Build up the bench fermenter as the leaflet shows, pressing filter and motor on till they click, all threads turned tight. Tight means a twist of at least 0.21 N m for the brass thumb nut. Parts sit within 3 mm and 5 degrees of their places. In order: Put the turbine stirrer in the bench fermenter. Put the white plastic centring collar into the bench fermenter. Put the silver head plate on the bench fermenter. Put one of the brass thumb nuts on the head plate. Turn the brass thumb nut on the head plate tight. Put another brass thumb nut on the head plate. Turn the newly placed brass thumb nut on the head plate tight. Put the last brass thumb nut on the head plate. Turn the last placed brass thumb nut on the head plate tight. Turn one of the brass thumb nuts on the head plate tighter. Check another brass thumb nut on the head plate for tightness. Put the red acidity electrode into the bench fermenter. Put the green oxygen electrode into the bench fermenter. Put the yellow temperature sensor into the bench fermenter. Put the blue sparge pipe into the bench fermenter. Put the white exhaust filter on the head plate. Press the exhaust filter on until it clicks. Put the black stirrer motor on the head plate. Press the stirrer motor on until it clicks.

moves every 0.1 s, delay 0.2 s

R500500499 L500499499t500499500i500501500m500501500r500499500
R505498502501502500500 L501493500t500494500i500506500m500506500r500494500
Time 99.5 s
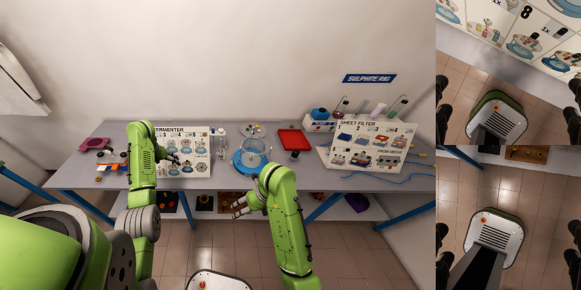C544 R532644311490599509598508518126t518426647i518574647m482574647r482426647e549615236 L431645362504599512589491544126t518574647i518426647m482426647r482574647e446606283

R513496507501505501500 L502483501501500500500t500488500i500512500m500512500r500488500
R525493512502509502500 L507471509502500500500t500489500i500512500m500512500r500488500e500490510
R536491517504513502500e503496508 L514463519504499500500t500491500i500511500m500511500r500489500e501488519
R546489520505516501500e505496509 L522460529506499500500t500494500i500511500m500511500r500489500
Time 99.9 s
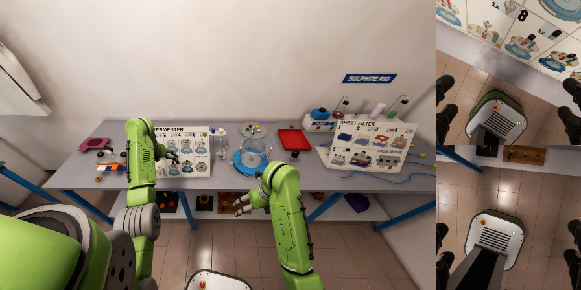C544 R536643313490599510599509513126t518426647i518574647m482574647r482426647e549615237 L432640362504599513589491544114t518565647i518435647m482435647r482565647e446605283

R553487520506518501500e507499513 L530463537508499501500t500495500i500511500m500511500r500489500e503490515
R557488516506519501500e509502514 L536469541509499502500t500495500i500511500m500511500r500489500e506492513
R559487512506518500500 L540473542509499503500t500493500i500511500m500511500r500489500
R560487507506518498500 L544476542509498504500t500492500i500511500m500511500r500489500
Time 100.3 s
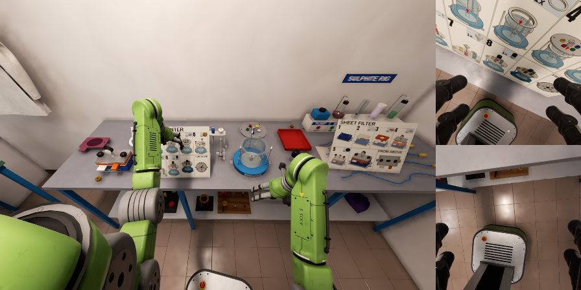C544 R555638322490598520599512490126t518426647i518574647m482574647r482426647e551614241 L442624376503597522589487544092t518556647i518448647m482448647r482552647e448598292

R560488504506518498500 L547481540510498505500t500491500i500512500m500512500r500488500
R561488500505518497500 L550485538511498506500t500491500i500512500m500512500r500488500
R560489495505517497500e514495505 L552488536510498507500t500491500i500512500m500512500r500488500
R560489491505517496500e514497504 L555491534509498508500t500492500i500512500m500512500r500488500e519494512
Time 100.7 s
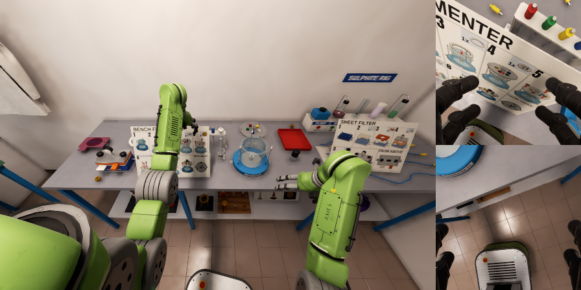C544 R584632325499595530592513462126t518426647i518574647m482574647r482426647e558614247 L463615397494593535588488545066t518545647i518463647m482463647r482537647e459592306

R559488488505517496500 L557495531509498509500t500490500i500511500m500511500r500489500
R558489484504517495500 L555499528507498510500t500488500i500506500m500506500r500494500
R557489481503517495500 L552502524506498509500t500488500i500504500m500504500r500496500
R555490478503516495500 L541509517505498507500t500494499i500502499m500502499r500498499
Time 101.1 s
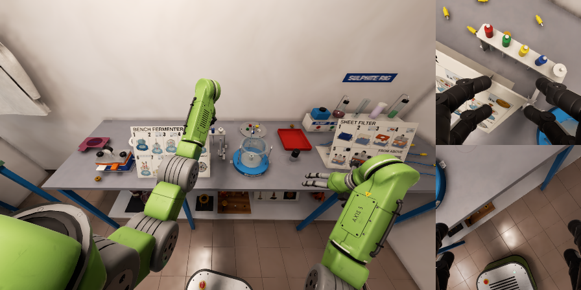C544 R609627321511593535580513442126t518426647i518574647m482574647r482426647e564613248 L485612411481588544588495547041t518533647i518476647m482476647r482524647e474585315

R553488475503516495500 L528513510504499505500t500491497i500515495m500515495r500485495
R551488471502516494500 L515512505t500497500i500501500m500501500r500499500
R549488468501516494500 Lt500495499i500506498m500506498r500494498
R547489465501515494500 Lt500487497i500514495m500514495r500486495
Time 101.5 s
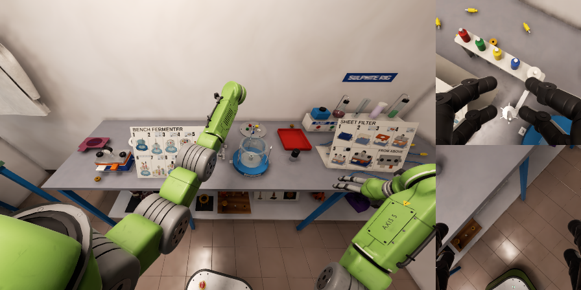C544 R633623311525590535566511425126t518426647i518574647m482574647r482426647e570612248 L498616417473584547587501549022t518523645i518484644m482484644r482516644e483581318

R546490463501515494500 Lt500499500i500496501m500496501r500504501
R544490461500515494500 Lt500503502
R543490459499515494500
R540490456499515494500
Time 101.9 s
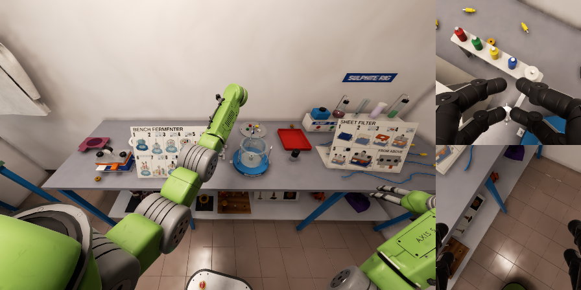C544 R652620298537588530551508414126t518426647i518574647m482574647r482426647e576612247 L498617417474584548587500549014t518517645i518487644m482487644r482513644e484581318

R537491453499515494500
R534490452498515494500
R531490453498514494500
R526491457498512495500
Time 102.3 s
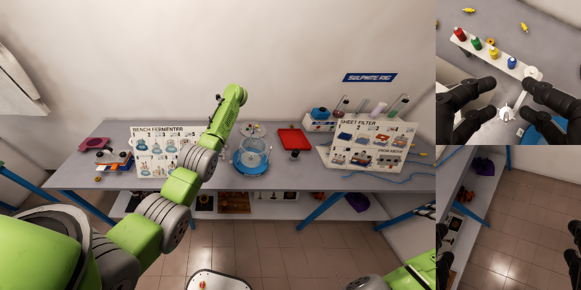C544 R671615276550585518529504404126t518426647i518574647m482574647r482426647e583610243 L498617417474584548587500549027t518522647i518479646m482479646r482521646e483582318

R519493464498510496500
R511496476498507497500
R504497489
hold
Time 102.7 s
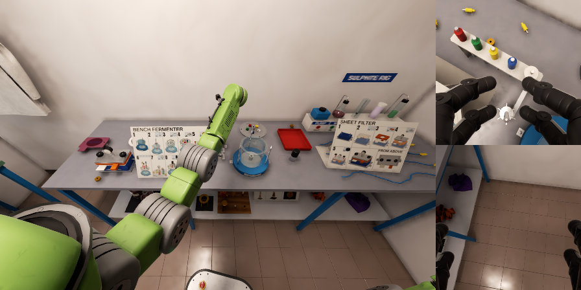C544 R680613261556582509515500401126t518426647i518574647m482574647r482426647e587610240 L498617417474584548587500549027t518522647i518479646m482479646r482521646e483582318

R498499500500500500500
hold
R499499499
hold
L498498498
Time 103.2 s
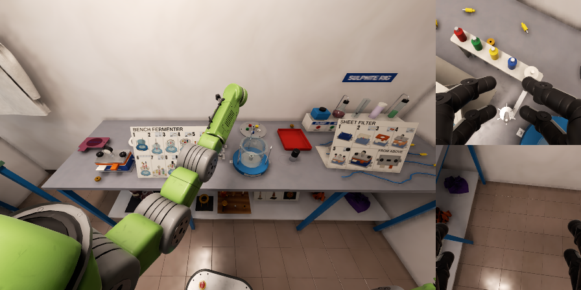C544 R681612261557582508514500401126t518426647i518574647m482574647r482426647e587610240 L498617417474584548587500549027t518522647i518479646m482479646r482521646e483582318

hold
hold
hold
L500509496
L501520493
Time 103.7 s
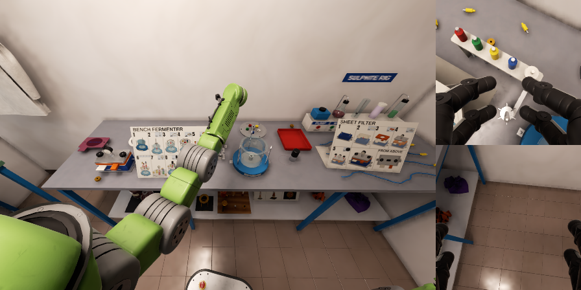C544 R681612261556582508514500401126t518426647i518574647m482574647r482426647e587610240 L498617417474584548587500549027t518522647i518479646m482479646r482521646e483582318

L503533490
L504538490500499500500
L502537491
L501529494
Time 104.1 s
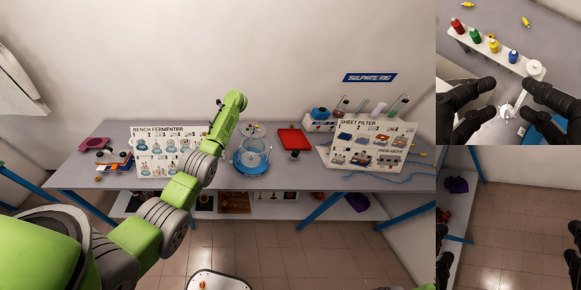C544 R681612261556582508514500401126t518426647i518574647m482574647r482426647e587610240 L499624415474584548587500549027t518522647i518479646m482479646r482521646e483587316

L500522496
L499516498
L499508499
hold
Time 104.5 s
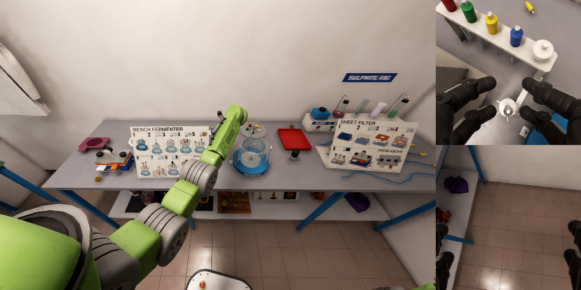C544 R681612261556582508514500401126t518426647i518574647m482574647r482426647e587610240 L500639412473584547587500549027t518522647i518479646m482479646r482521646e483595313

hold
hold
Lm500513498r500487498
Lm500514497r500486497
Lm500514496r500486496
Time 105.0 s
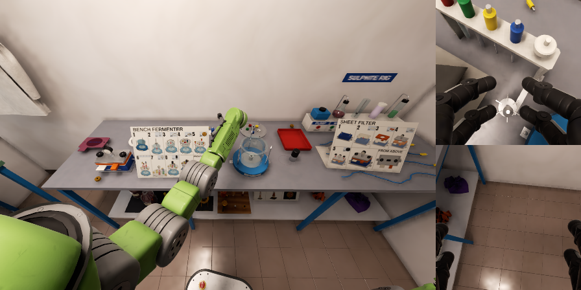C544 R681612261556582508514500401126t518426647i518574647m482574647r482426647e587610240 L500640412473584547587500549027t518522647i518479646m482479646r482521646e483596313

Lm500514495r500486495
Lm500515493r500485493
hold
hold
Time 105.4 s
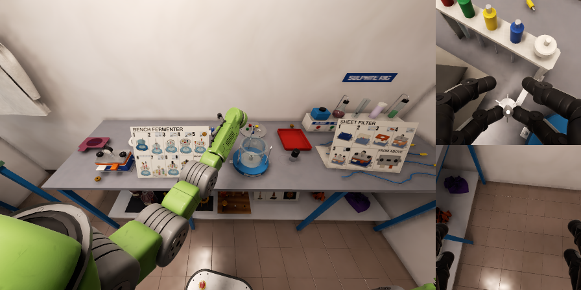C544 R681612261556582508514500401126t518426647i518574647m482574647r482426647e587610240 L500640412473584547587500549027t518522647i518479646m482489645r482512645e483596313

hold
hold
L498492499
L499484499
L500473499500501500500
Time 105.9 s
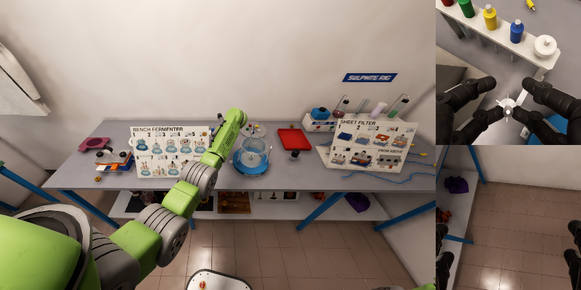C544 R681612261556582508514500401126t518426647i518574647m482574647r482426647e587610240 L500639412473584547587500549027t518522647i518479646m482489645r482511645e483595313

L504465497500503500500
L512458496500507500500
L520455495500511500500
L525455495500514500500
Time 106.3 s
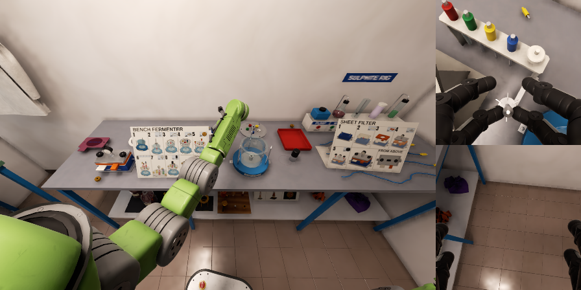C544 R681612261557582508514500401126t518426647i518574647m482574647r482426647e587610240 L503626412476584549589500545027t518522647i518479646m482489645r482511645e484590313

L527456494500516500500
L529457494500516500500
L530458494500517500500
L531460493500517500500
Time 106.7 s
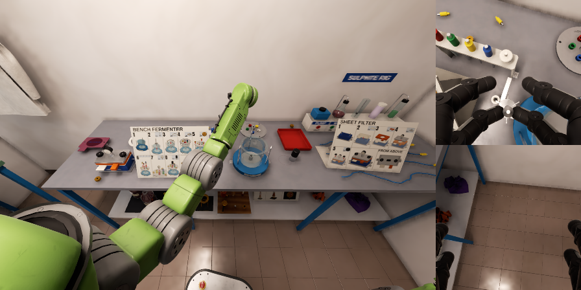C544 R681612261556582508514500401126t518426647i518574647m482574647r482426647e587610240 L515608410486584553597500524027t518522647i518479646m482489645r482511645e488581313

L532462493500517499500
L532465493499517499500
L533467493500518499500
L533473493500518499500
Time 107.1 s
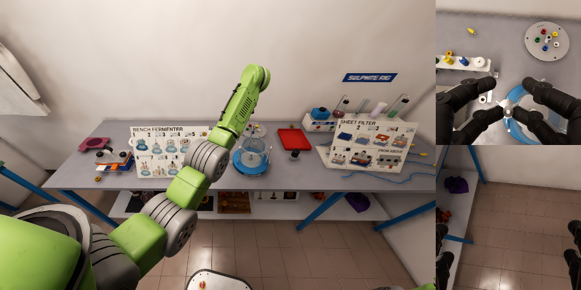C544 R681612261557582508514500401126t518426647i518574647m482574647r482426647e587610240 L530592408500584554600501499027t518522647i518479646m482489645r482511645e492570314

L533480492500518500500
L532495492500517500500
L528513493500515499500
L518532496500510499500
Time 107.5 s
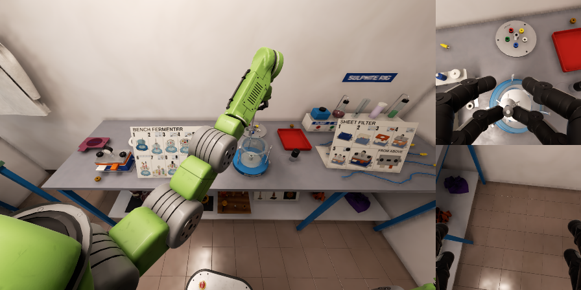C544 R681612261557582508514500401126t518426647i518574647m482574647r482426647e587610240 L545584406514584552596501473027t518522647i518479646m482489645r482511645e496562314

L507545498
L500552498
L498550498501501499500
L498542498
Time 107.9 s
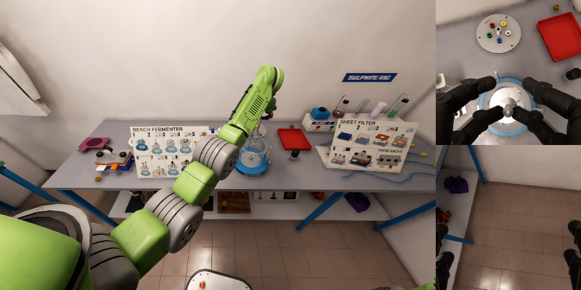C544 R680612261556582508514500401126t518426647i518574647m482574647r482426647e587610240 L550602405519584551594500465027t518522647i518479646m482489645r482511645e496574313

L498534499
L499526499
L498520499
L498510498
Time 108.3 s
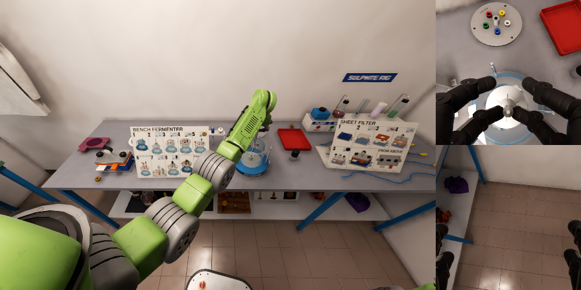C544 R681612261556582508514500401126t518426647i518574647m482574647r482426647e587610240 L551616405520584551593500464027t518522647i518479646m482489645r482511645e495583311

hold
hold
hold
hold
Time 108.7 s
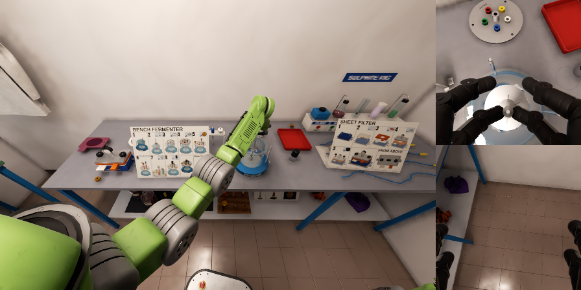C544 R681612261556582508514500401126t518426647i518574647m482574647r482426647e587610240 L550621405520584551593500464027t518522647i518479646m482489645r482511645e495586311

L497502500
L496505501
L496506500
L497505500
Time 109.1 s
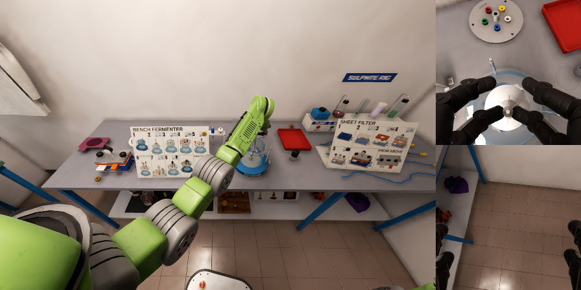C544 R681612261556582508514500401126t518426647i518574647m482574647r482426647e587610240 L550622405520584551593500464027t518522647i518479646m482489645r482511645e494586311

L498505499
L498504499
L498502498
hold
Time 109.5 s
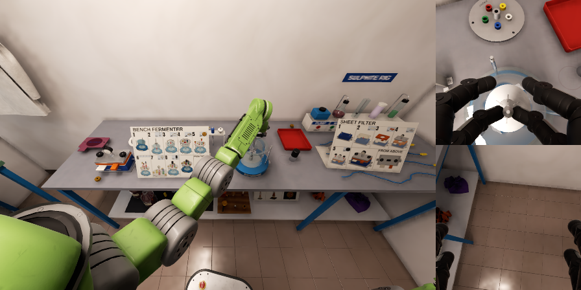C544 R681612261556582508514500401126t518426647i518574647m482574647r482426647e587610240 L550625405520584551593500464027t518522647i518479646m482489645r482511645e494588311

hold
hold
L500502499
L501507498
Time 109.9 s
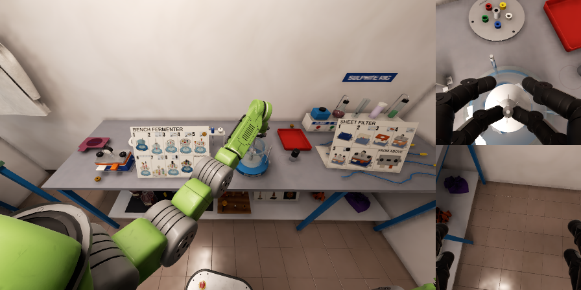C544 R681612261556582508514500401126t518426647i518574647m482574647r482426647e587610240 L549625405520584551593500464027t518522647i518479646m482489645r482511645e494589311

L501511498
L500513498
L499513498
L498510499500500500500
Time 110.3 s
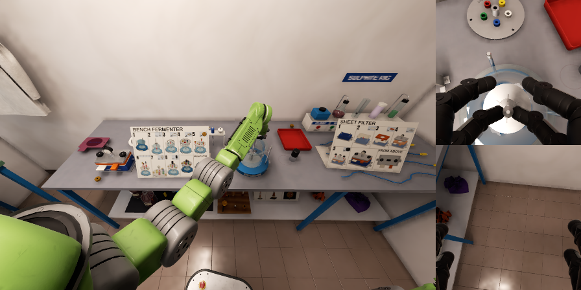C544 R681612261556582508514500401126t518426647i518574647m482574647r482426647e587610240 L550630405519584551593500464027t518522647i518479646m482489645r482511645e494590310

L498505499
hold
hold
Lm500507497r500493497
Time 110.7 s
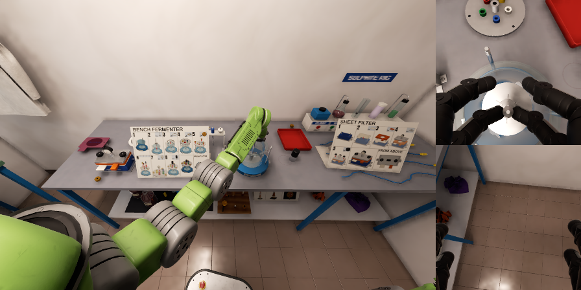C544 R681612261557582508514500401126t518426647i518574647m482574647r482426647e587610240 L550633405519584551593500464027t518522647i518479646m482489645r482511644e494592310

Lm500501500r500499500
Lt500501500i500499500m500499500r500501500
Lt500502500i500498500m500499500r500502500
Lt500503500i500497500m500498500r500502500
Lt500504500i500496500m500497500r500502500
Lt500501500i500499500r500502500
Lm500493501r500507501
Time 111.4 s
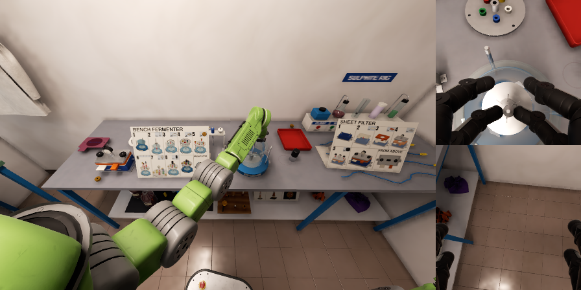C544 R681612261556582508514500401126t518426647i518574647m482574647r482426647e587610240 L550633405519584551593500464032t518524647i518477646m482486645r482514645e494592310

L499495499t500498500m500493501r500508501
L499487499m500493501r500507501
L495479494
L490474485r500503501
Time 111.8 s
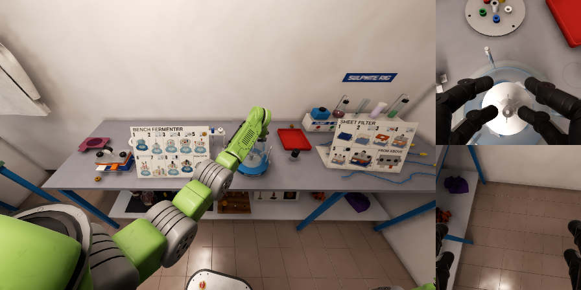C544 R681612261556582508514500401126t518426647i518574647m482574647r482426647e587610240 L550631405519584551593500464032t518524647i518476646m482479646r482521646e494591310

L482477473
L475483461
L470491454
L470495454
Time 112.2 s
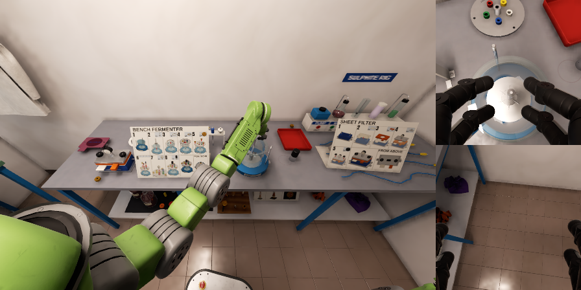C544 R680612261556582508514500401126t518426647i518574647m482574647r482426647e587610240 L544622395520583552593500464032t518524647i518476646m482477646r482524647e489596303

L473497460
L478498467
L485500477
L492500489
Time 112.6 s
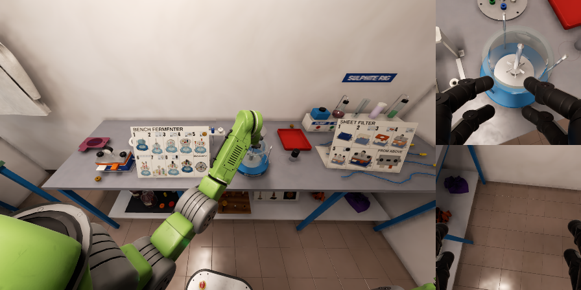C544 R681612261556582508514500401126t518426647i518574647m482574647r482426647e588610241 L535620380520583552593500464032t518524647i518476646m482477646r482524647e483604293

L497500497
hold
hold
hold
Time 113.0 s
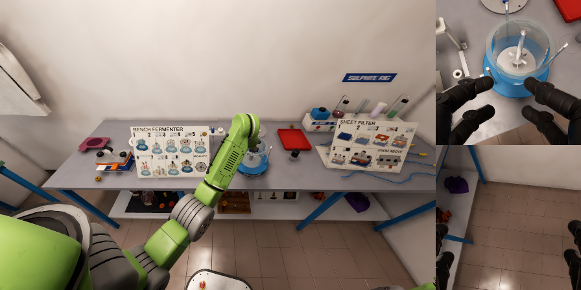C544 R681612261556582508514500401126t518426647i518574647m482574647r482426647e587610241 L532620376520584551593500464032t518524647i518476646m482477646r482524647e480606289

hold
B500505498
B499513495
B498522491
B497531487
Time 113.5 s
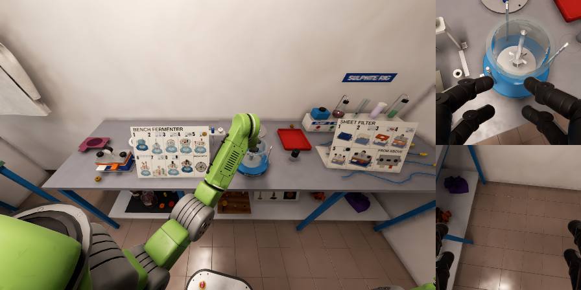C544 R680613261556582508514500401126t518426647i518574647m482574647r482426647e585610241 L531620376519584551593500464032t518524647i518476646m482477646r482524647e478606290

B497540483
B496547480
B496553478
B496560475
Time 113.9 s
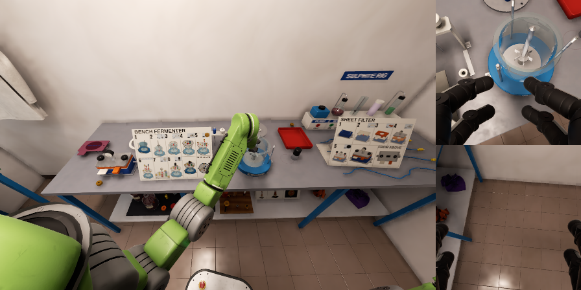C544 R680612261556582508514500401126t518426647i518574647m482574647r482426647e583610240 L531620376519584551593500464032t518524647i518476646m482477646r482524647e477606290

B496564473
B495568471
B495570471
B495571470
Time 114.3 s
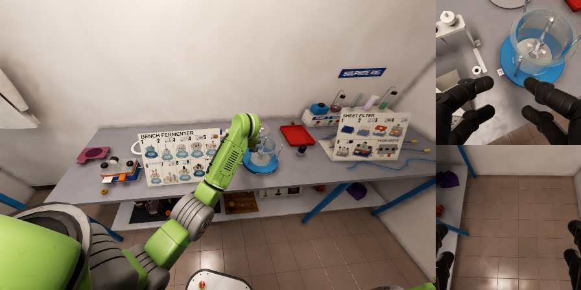C544 R680613261556582508514500401126t518426647i518574647m482574647r482426647e583610240 L531620376519584551593500464032t518524647i518476646m482477646r482524647e476606290

B495571470
B495570471
B495568472
B496563473
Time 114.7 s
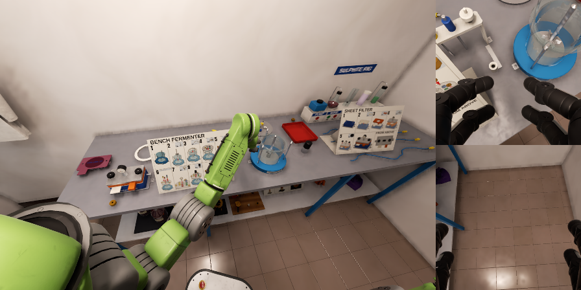C544 R681612261557582508514500401126t518426647i518574647m482574647r482426647e588610241 L532620376519584551593500464032t518524647i518476646m482477646r482524647e481606290

B496558475
B496552478
B496545481
B497537484
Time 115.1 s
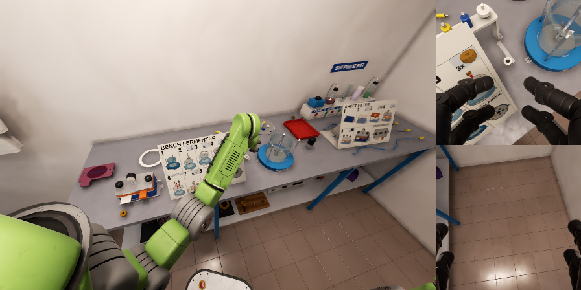C544 R681612261557582508514500401126t518426647i518574647m482574647r482426647e586610240 L532620376520584551593500464032t518524647i518476646m482477646r482524647e479606290

B498529488
B498520492
B499511496
hold
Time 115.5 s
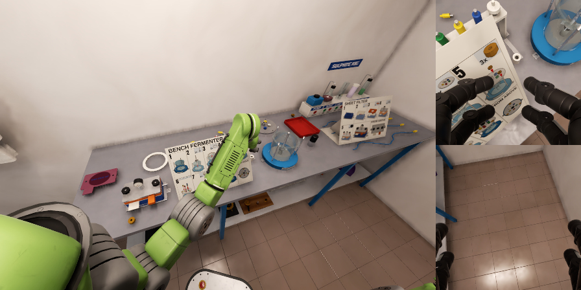C544 R681612261557582508514500401126t518426647i518574647m482574647r482426647e588610240 L532620376520584551593500464032t518524647i518476646m482477646r482524647e481606289

hold
hold
hold
hold
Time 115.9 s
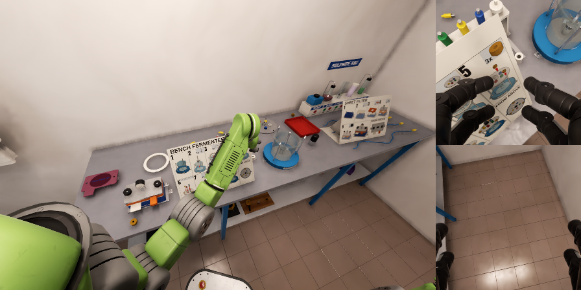C544 R681612261557582508514500401126t518426647i518574647m482574647r482426647e588610240 L532620376519584551593500464032t518524647i518476646m482477646r482524647e481606289

hold
hold
hold
hold
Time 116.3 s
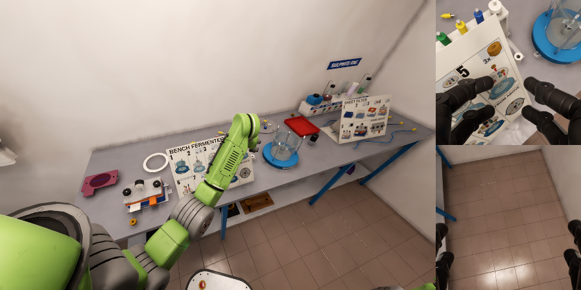C544 R681612261557582508514500401126t518426647i518574647m482574647r482426647e588610241 L532620376519584551593500464032t518524647i518476646m482477646r482524647e480606289

L497489500500499500500
L492479502499497499500
L480470509497492498500
L467468515494486497500
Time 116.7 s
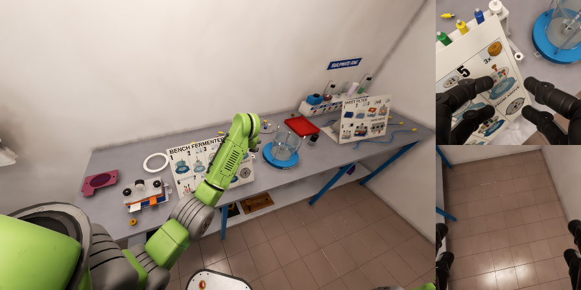C544 R681613261556582508514500401126t518426647i518574647m482574647r482426647e587610240 L531617376519584551594500465032t518524647i518476646m482477646r482524647e480604290

L455471520493481496500
L446480522491477496500
L441488522491475495500
L439494521491474495500
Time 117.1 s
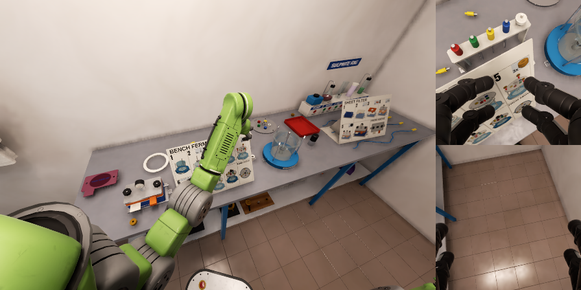C544 R681612261557582508514500401126t518426647i518574647m482574647r482426647e587610241 L519607382514587548598494483032t518524647i518476646m482477646r482524647e479596296

L437499518491473495500
L437502515492473495500
L436506512493473495500
L436509509493473496500
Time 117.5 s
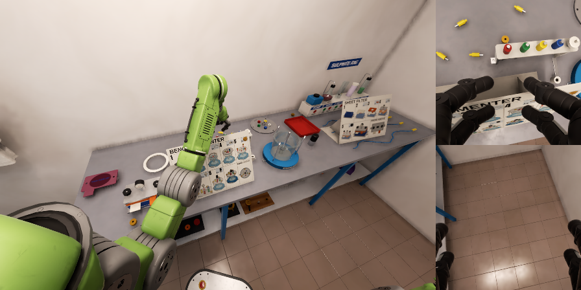C544 R681612261556582508514500401126t518426647i518574647m482574647r482426647e587610240 L494604390504592539597487522032t518524647i518476646m482477646r482524647e471589305

L436513507492473496500
L437515505493473495500
L438518502493474495500
L438520499493474496500
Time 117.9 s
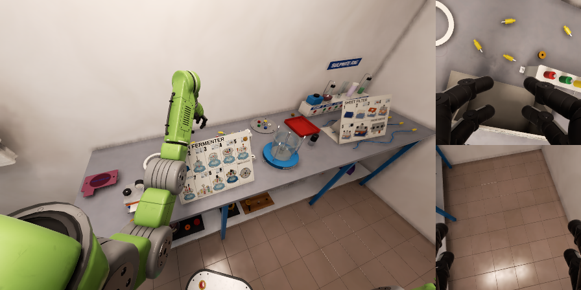C544 R681612261556582508514500401126t518426647i518574647m482574647r482426647e588610240 L464609395497596527576485563032t518524647i518476646m482477646r482524647e457586311

L440523496494474496500
L441526494494475496500
L443530493494476497500
L445533491495476497500
